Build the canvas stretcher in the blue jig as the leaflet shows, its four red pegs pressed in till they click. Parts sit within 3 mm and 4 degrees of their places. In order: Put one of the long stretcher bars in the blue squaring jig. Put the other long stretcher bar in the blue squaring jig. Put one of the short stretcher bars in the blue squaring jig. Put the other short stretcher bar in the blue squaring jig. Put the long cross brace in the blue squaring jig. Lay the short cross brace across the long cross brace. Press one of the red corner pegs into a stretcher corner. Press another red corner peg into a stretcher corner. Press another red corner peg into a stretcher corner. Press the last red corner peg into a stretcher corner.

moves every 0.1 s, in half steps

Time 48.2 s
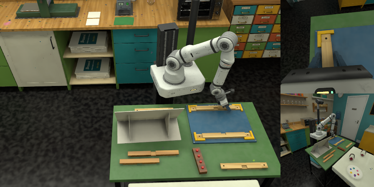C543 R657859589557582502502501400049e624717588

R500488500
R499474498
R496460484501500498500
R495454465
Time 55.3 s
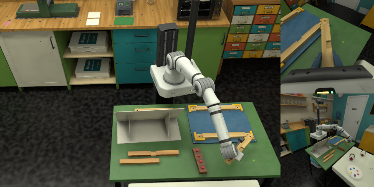C543 R640844486546574549573500431035e588758537

R493494525502462501500
R491496522502462501500
R491496522500462500500
R493496523500462500500
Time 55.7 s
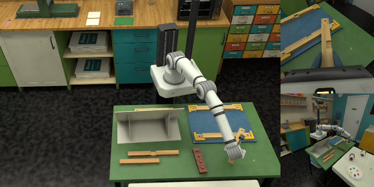C543 R639843491531574560589501454035e591763537

R492496521500462500500
R492498521500462500500
R493496519500464500500
R493496519502464501500
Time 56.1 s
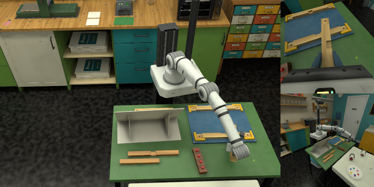C543 R637843495514574566598501479035e595768538

R491498516502466501500
R492498512500468500500
R495498509500476500500
R497498503500486500500
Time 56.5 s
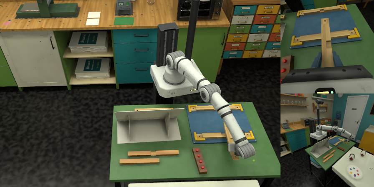C543 R636843497500574567600501499035e599772539

hold
R499498502500498500500
R499498502
hold
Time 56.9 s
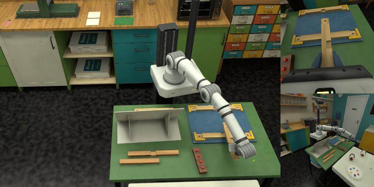C543 R635843497499574567600501501035e600772539

hold
R503500503
B494500502
B483500509
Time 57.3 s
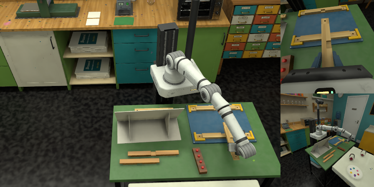C543 R636843498499574567600501500035e600772540

R499496504 B471499520
B460499528
R503496505 B451500535
B444501541
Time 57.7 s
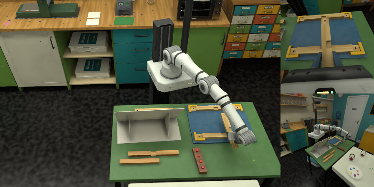C543 R639843521495574567600501507035e600772557

B440501548
B439501553
B440501557
R502500501 B445501559
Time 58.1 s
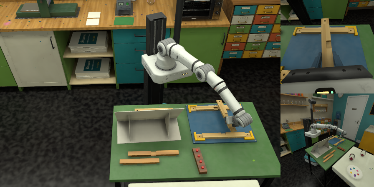C543 R641843552489574566599501515035e600772585

B452502559
B461502556
B472502551
R499500497 B485502545
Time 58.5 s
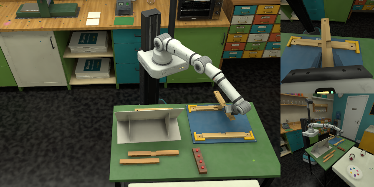C543 R645842573485574565598501522035e600772605

hold
R500502496
R497500498
R496498500
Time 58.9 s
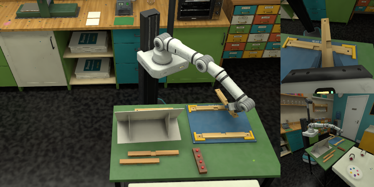C543 R649843578482574565597501526035e603772609

R497498501
hold
hold
hold
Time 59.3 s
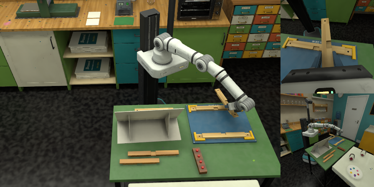C543 R649843578482574565597501526035e603772609

R499500502500496500500 B500500500
R495500504500490500500
R494500510500480500500
R491500515500470500500
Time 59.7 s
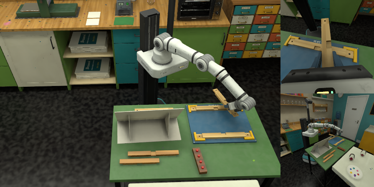C543 R648843579476574563593501536035e604772610

R490500517500464500500
R490498520500462500500
R491500515500460500500
R493500512500460500500
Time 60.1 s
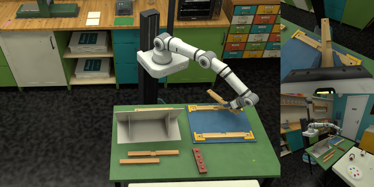C543 R646843583460574553580500560035e609769614

R495500509500460500500
R499498506500460500500
R501498503499460502500
R502498501499462502500
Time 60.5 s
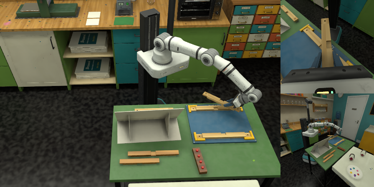C543 R646843583446574540560501580035e613767619

R501498498500462500500
R503498495500460500500
R506498494500460500500
R507498492500460500500
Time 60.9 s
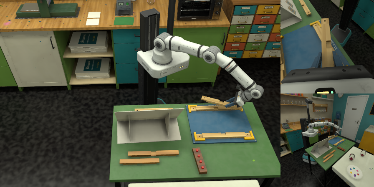C543 R647843582437574523535500594035e616765623

R508496491500460500500
R509498489499460502500
R512498488499460502500
R513498487500462500500
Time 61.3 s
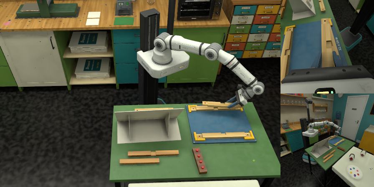C543 R649843580433574504507500600035e619762628

R514498485500462500500
R514498485500460500500
R515500486500460500500
R516498484500460500500
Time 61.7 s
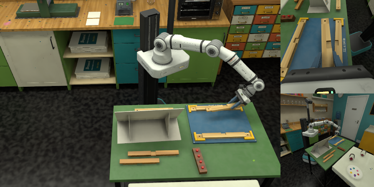C543 R652843577434574486478500598035e621758632

R516498484500460500500
R516500484500460500500
R518500485498460499500
R521500485498462499500
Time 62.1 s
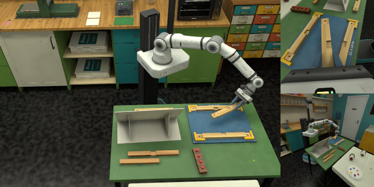C543 R656843573441574467451500587035e622753635

R521500485500462500500
R521500485500460500500
R522502487499460502500
R522502487498460499500
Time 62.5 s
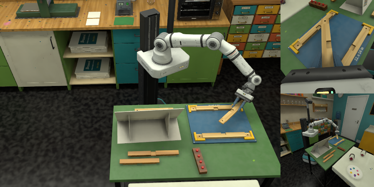C543 R660843570452574452429499570035e622748638

R521504489500460500500
R521502489500460500500
R521504492500462500500
R523506493500462500500
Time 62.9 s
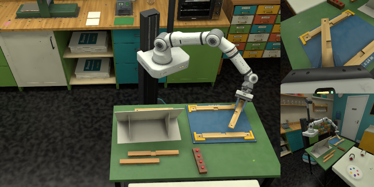C543 R665845568468574441412499547035e621743640

R523508493500460500500
R522510495500460500500
R523514497498460499500
R522516499498462499500
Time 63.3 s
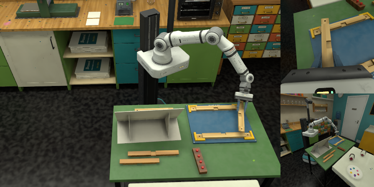C543 R670847567486574434402499520035e619740641

R518520501500464500500
R515522502500466500500
R508522502500474500500
R503516502500484500500
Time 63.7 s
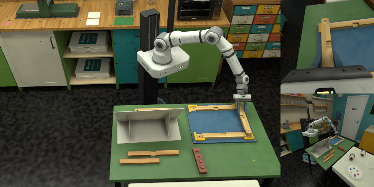C543 R672852567500574433400499499035e618739640

R502508501
hold
hold
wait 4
R500502500
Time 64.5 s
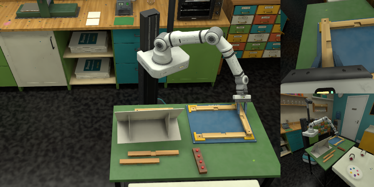C543 R673853568501574433400499498035e618739640

R500504500
R500508500
R500510500
R500510500
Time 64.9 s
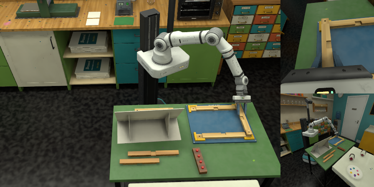C543 R673855567501574433400499498035e619740639

R500510500
R500508500498500499500
R500510500
R500510500
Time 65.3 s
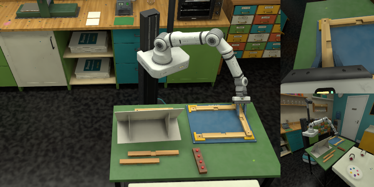C543 R673857567501574433400500498035e619742639

R500510500
R500512500
R500512500
R500506500
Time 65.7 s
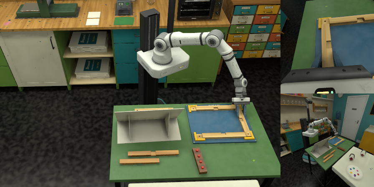C543 R672859567501574432400500498035e620744639

R500504500
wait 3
R500504500
hold
hold
R500502500500500500513
R500500500
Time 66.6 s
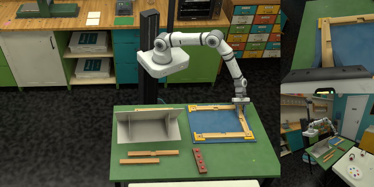C543 R673859567501573432400499497035e620744639

hold
hold
R500498500
hold
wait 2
